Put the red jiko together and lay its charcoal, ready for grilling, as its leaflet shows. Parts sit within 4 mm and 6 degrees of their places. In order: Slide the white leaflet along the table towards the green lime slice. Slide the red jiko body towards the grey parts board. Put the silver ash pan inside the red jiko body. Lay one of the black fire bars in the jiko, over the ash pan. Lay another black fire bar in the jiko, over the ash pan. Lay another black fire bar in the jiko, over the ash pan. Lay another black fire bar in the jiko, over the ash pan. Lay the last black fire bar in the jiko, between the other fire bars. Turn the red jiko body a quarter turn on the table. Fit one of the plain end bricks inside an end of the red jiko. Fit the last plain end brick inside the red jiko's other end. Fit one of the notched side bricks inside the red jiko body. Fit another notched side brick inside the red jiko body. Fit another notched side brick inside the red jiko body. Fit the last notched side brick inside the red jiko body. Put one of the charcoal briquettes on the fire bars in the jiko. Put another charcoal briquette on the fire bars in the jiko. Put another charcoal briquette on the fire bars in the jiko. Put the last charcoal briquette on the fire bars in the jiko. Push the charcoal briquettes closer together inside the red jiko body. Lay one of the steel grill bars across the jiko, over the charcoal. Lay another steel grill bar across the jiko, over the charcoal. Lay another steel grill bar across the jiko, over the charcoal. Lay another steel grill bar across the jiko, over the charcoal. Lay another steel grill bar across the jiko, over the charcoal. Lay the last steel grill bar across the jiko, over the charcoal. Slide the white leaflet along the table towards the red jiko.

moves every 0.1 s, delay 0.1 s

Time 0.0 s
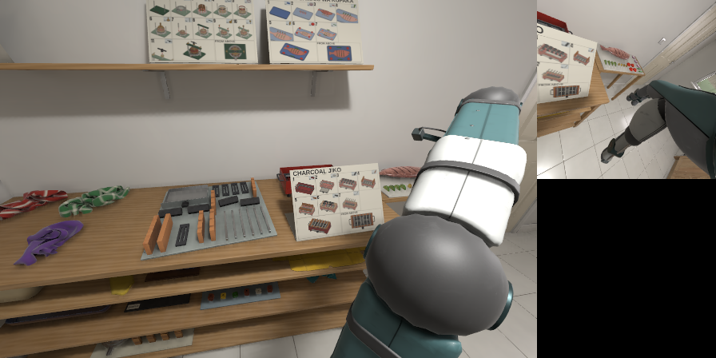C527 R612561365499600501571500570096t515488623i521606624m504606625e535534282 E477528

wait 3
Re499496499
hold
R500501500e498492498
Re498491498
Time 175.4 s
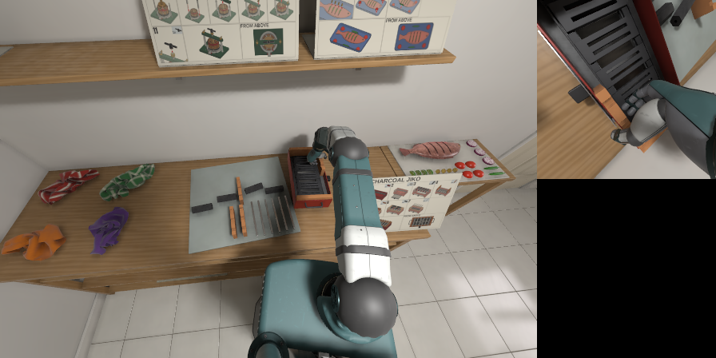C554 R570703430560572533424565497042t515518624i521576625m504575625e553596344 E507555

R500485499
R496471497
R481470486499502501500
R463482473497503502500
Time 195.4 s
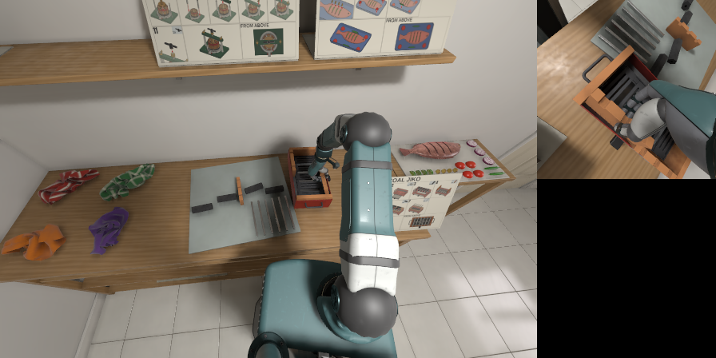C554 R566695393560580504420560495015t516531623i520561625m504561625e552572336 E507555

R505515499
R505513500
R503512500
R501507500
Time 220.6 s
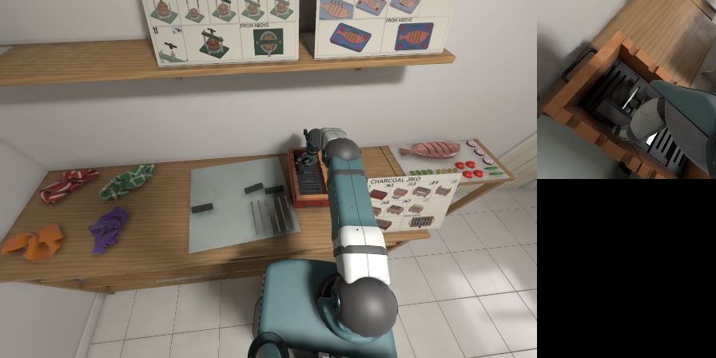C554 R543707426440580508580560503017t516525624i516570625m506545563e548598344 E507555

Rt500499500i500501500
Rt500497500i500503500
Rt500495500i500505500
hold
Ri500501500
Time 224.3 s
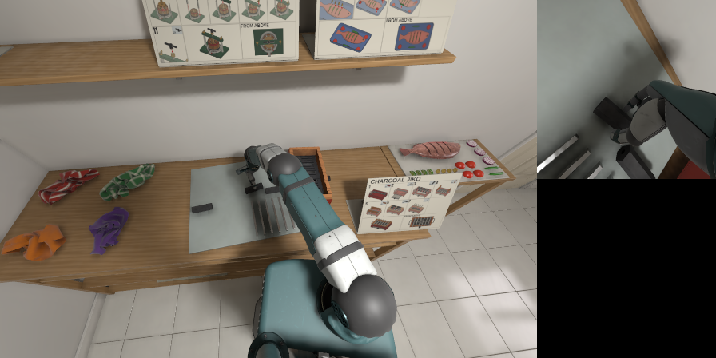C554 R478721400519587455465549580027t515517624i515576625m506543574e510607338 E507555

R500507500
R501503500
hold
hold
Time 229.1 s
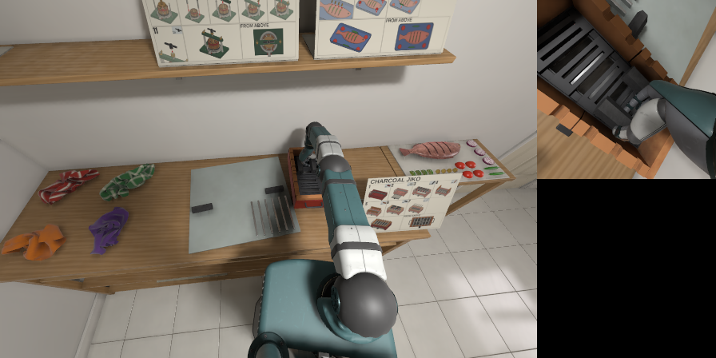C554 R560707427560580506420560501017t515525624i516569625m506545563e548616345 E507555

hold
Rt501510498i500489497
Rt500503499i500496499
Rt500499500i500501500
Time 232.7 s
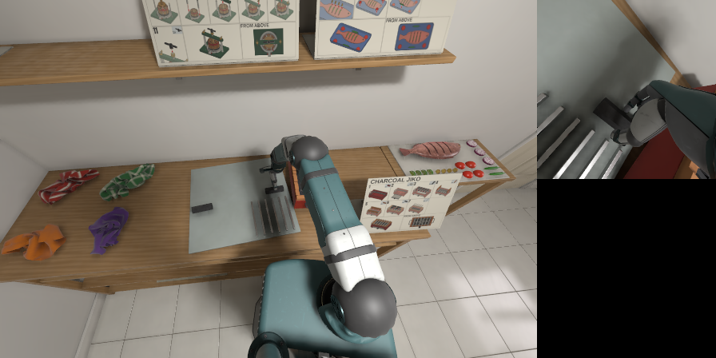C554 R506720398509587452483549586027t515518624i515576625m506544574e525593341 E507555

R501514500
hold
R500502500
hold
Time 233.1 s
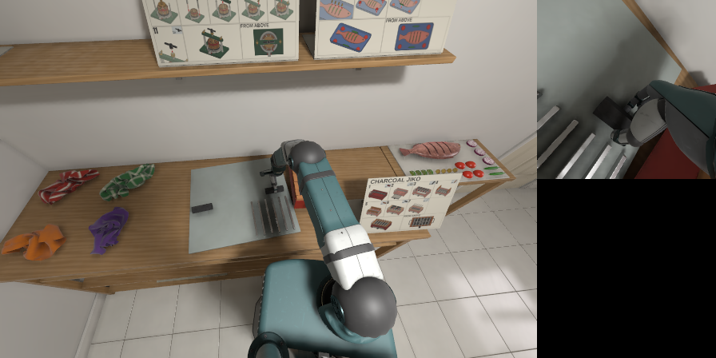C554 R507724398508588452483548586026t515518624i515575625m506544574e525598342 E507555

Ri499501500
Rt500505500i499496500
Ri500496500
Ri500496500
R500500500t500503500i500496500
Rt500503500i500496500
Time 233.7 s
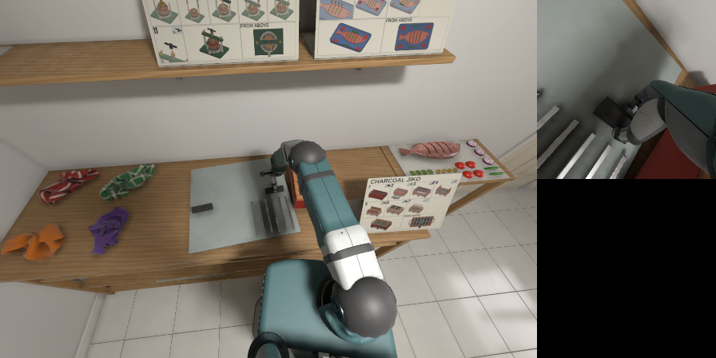C554 R507725398508588452483548586019t515523624i515571625m506543574e525598342 E507555

Rt500503500i500501500
Rt500501500i500498500
Rt501506499i501492499m500500498
Rt501512497i502487497m500500497
Rt501513497i502487497m500500497
Rt501515497i502486497m500500497
R500497500t501514497m500500497
R500486500m500500497
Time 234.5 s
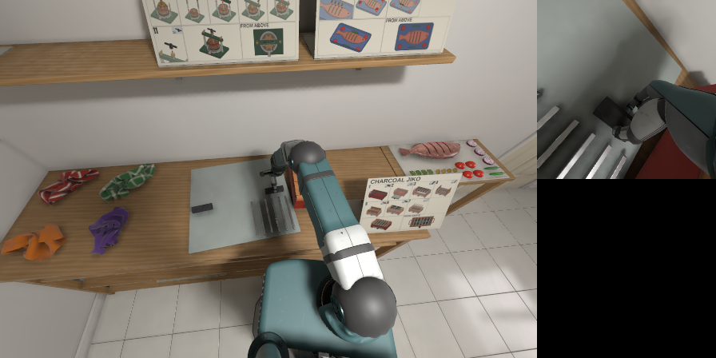C554 R507725398508588452483548586017t515525624i516569625m506544570e525598342 E507555

R500471501500499500500i501486496m500500497
R500456505500493499500
R501449511499486498500m500500497
R501456519498476496500
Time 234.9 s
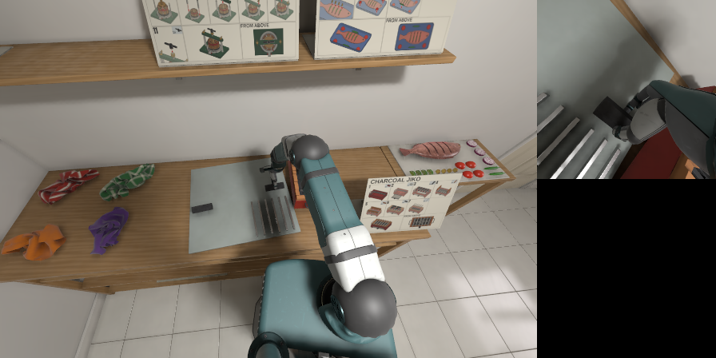C554 R507714399511588453480548585016t515525624i515569625m507544567e525590341 E507555

R502467526498467495500
R502476528497462495500m500501498
R505477527497462495500
R516476518497462496500
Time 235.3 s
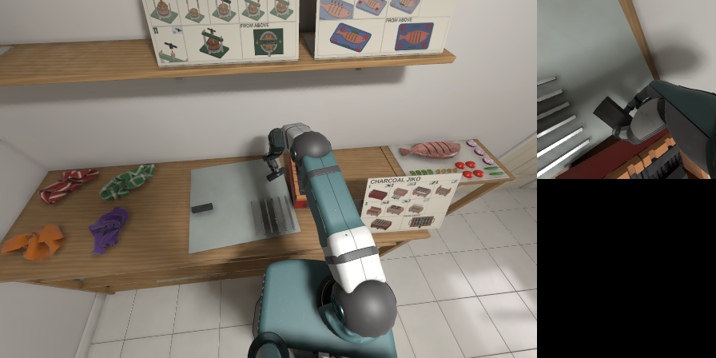C554 R508699408534585460450552569017t515525624i515569625m507544564e525589340 E507555

R529475508497463496500
R544478493497469497500
R553481482498476498500
R558482476498480498500
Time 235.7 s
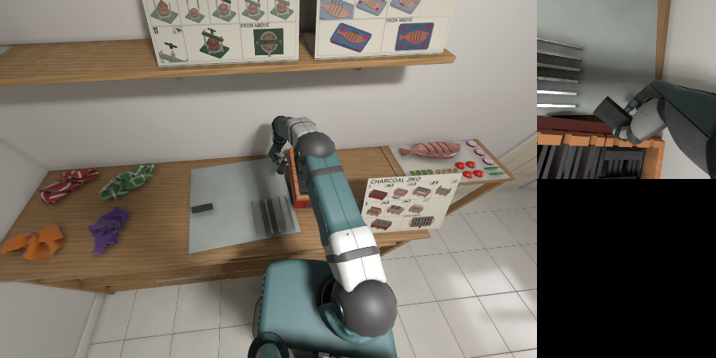C554 R520690413554582480426558535017t515525624i515569625m507545563e529587340 E507555

R559482474497481499500
R559482474497482499500
R557485475497484499500
R552497477497486500500
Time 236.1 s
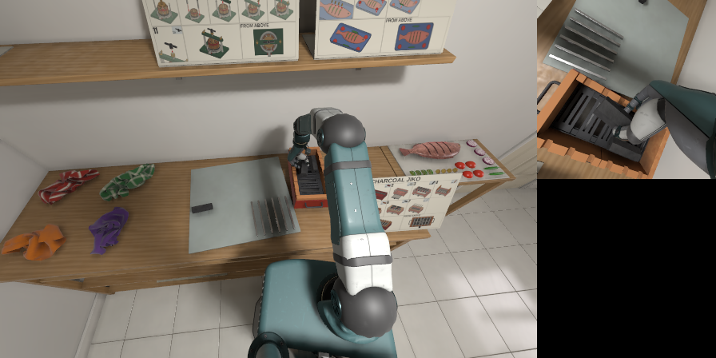C554 R544683403560580494421560512017t515525624i515569625m507545563e540571336 E507555

R543512481497488500500
R525525489498493500500
R509530496
R500521500
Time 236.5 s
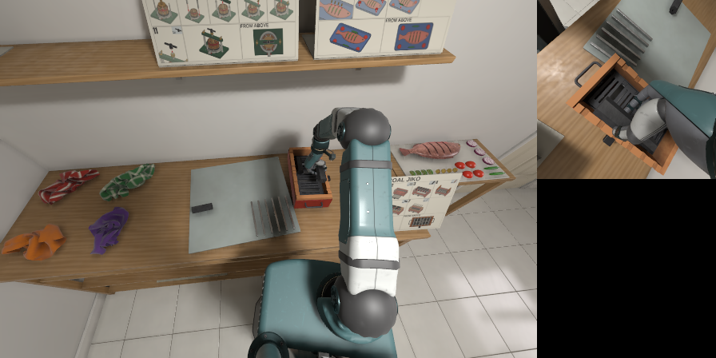C554 R561686396560580502420560497017t515525624i515569625m507545563e549568334 E507555

R499509500
hold
hold
R500513500498500500500
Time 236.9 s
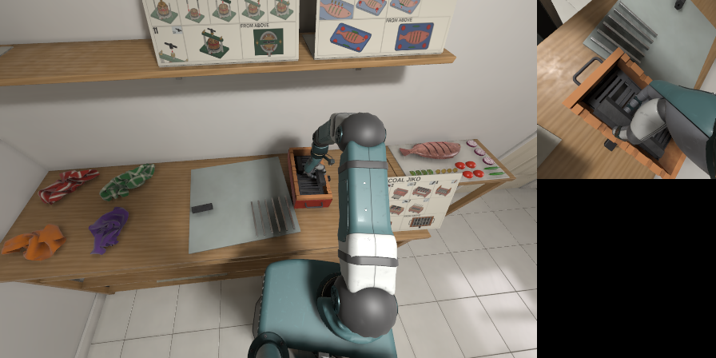C554 R561691396560580501420560496017t515525624i515569625m507545563e549572336 E507555

R500526500497500500500
R500532500496500500500
R500528501497500500500
R499522500498500500500
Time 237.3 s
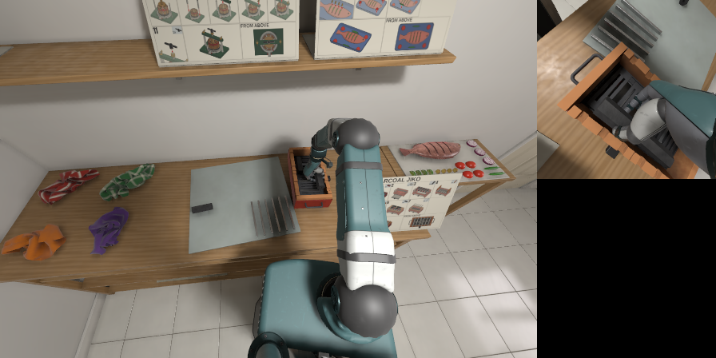C554 R561700396560580498420560494017t515525624i515569625m507545563e549579339 E507555

R499515500
R500508500
hold
hold
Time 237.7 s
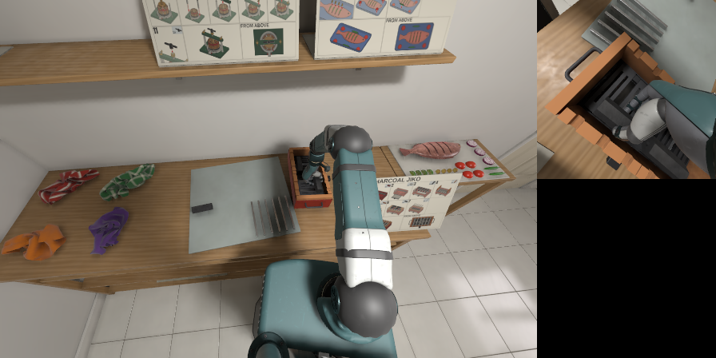C554 R561707396560580496420560493017t515525624i515569625m507545563e549585341 E507555

hold
Rt500507499i501493499
Rt499500500i500499500
Rt500498500i500502500
Rt500496500i500504500
Ri500504500
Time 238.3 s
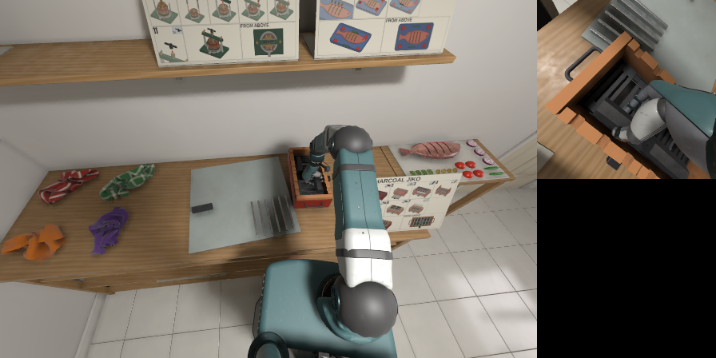C554 R561707396560580497420560493019t515523624i514570625m507545563e549585341 E507555

hold
Rt500499500i500503500
R500491500i500503500
R500475500i500503500
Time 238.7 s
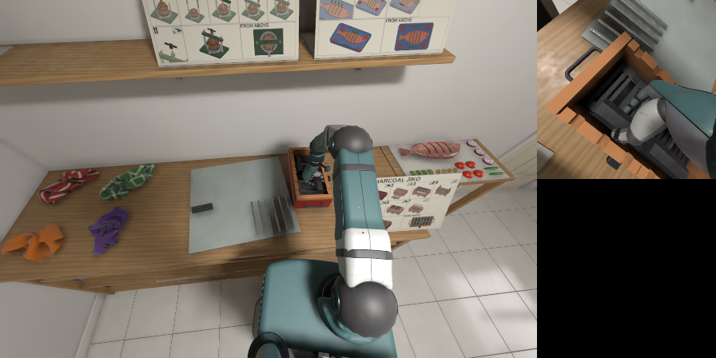C554 R561707396560580497420560493023t515520624i515572625m507545563e549585341 E507555

R493460499500502500500i500501500m500499503
R482452496501505499500t500499500m500499506
R464464494502509499500m500500506
R446485491503514499500m500500506
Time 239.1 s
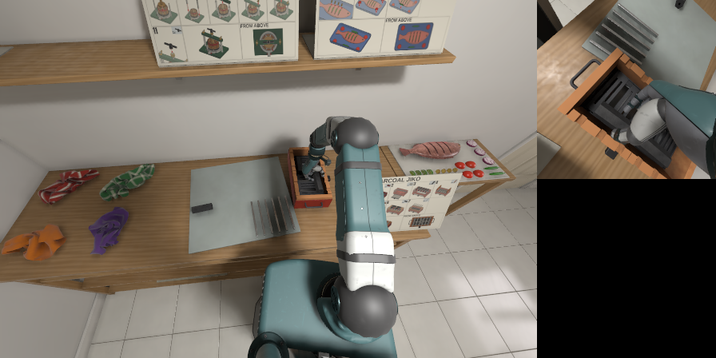C554 R558693396560580496420560496025t515520624i515575625m507544566e547574337 E507555

R435503489504517499500m500500505
R432508489504518500500m500500504
R432509489504517501500
R433509488504517501500
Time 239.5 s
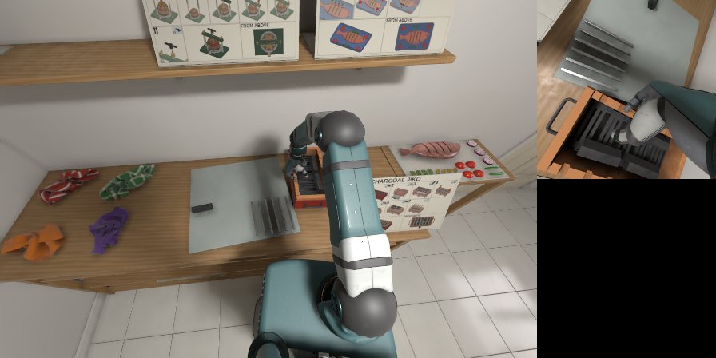C554 R534690391559580487422560517025t515519624i515575625m507544573e535569334 E507555

R432510489505518502500
R432509489504519503500
R432509489504519504500
R433509489504518504500
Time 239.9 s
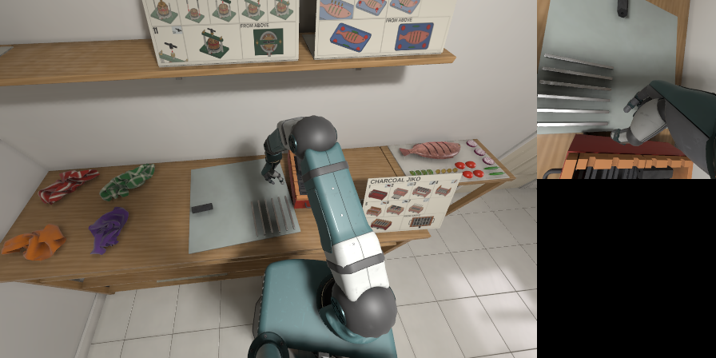C554 R506694386552582477428557539025t515519624i515575625m507544574e521571332 E507555

R432509488503519505500m500500501
R432509488503519505500
R432509488503519506500
R433509488502520507500
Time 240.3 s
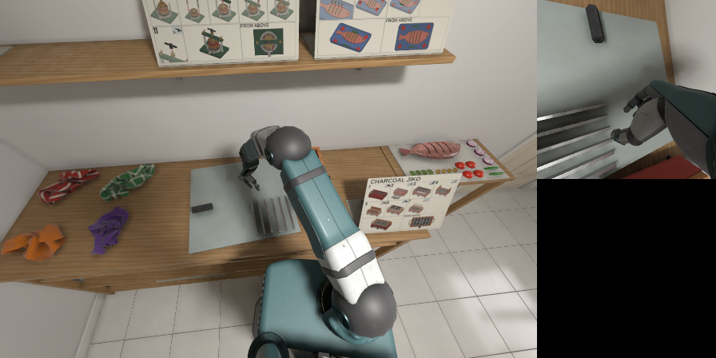C554 R478698382540586469437551559025t515519624i515575625m507544574e508576328 E507555

R433509488502520507500
R433509488501521508500
R433509488500521508500
R433509488500521508500
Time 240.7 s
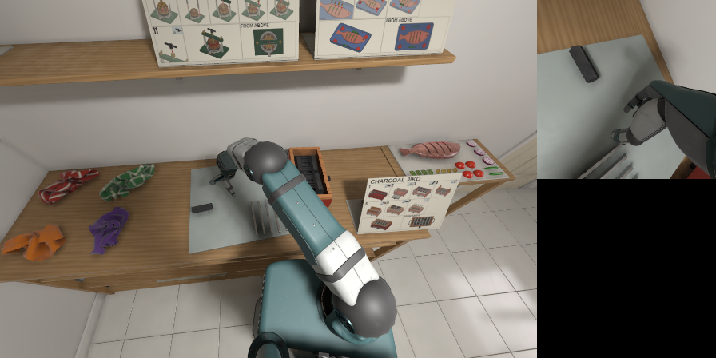C554 R450701377522590461452544576025t515519624i515575625m507544574e496583324 E507555

R434509488499521509500
R435509488499521509500
R448515491499517508500
R469524494500510505500
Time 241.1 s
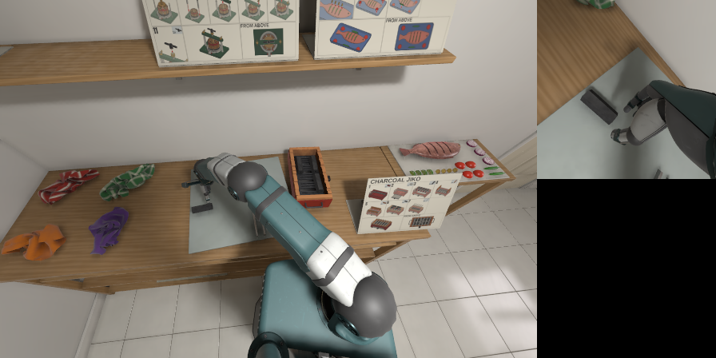C554 R422705372499590457472541587025t515519624i515575625m507544574e485595319 E507555

R487523498500505503500
R496512499
hold
R500500500
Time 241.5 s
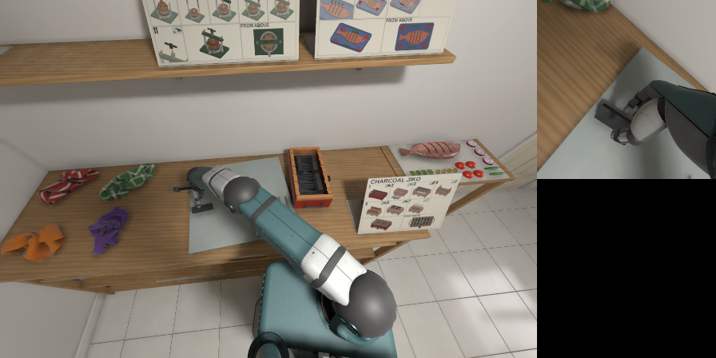C554 R413712370491589456479541589025t515519624i515575625m507544574e482606317 E507555

hold
Rt500498500i500501500
R501505501
R501514500
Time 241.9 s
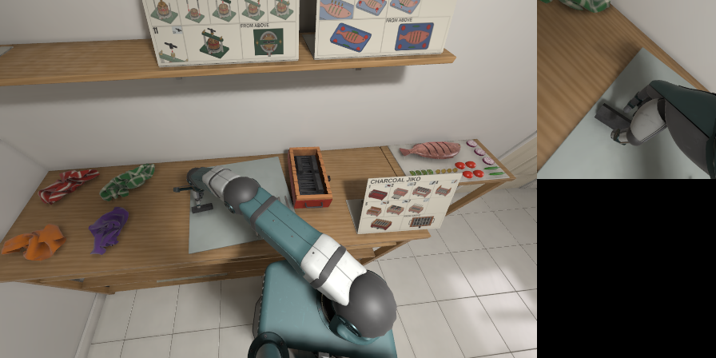C554 R413713370491590457478541589026t515519624i515575625m507544574e482606318 E507555

R500522500
R500525500
R500522501
R501517500
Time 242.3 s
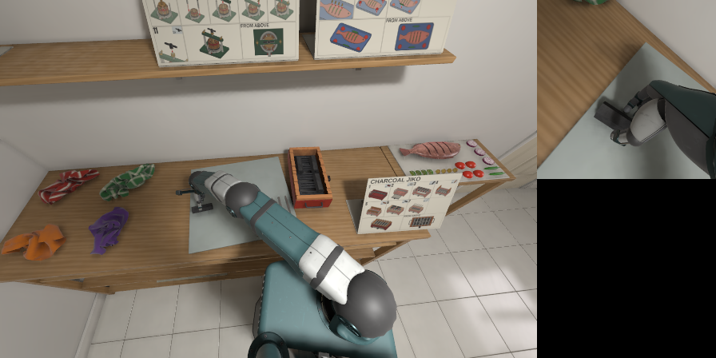C554 R413720370491590456478541589027t515517624i515576625m507544574e482614318 E507555

R501510500
R500504500
hold
hold
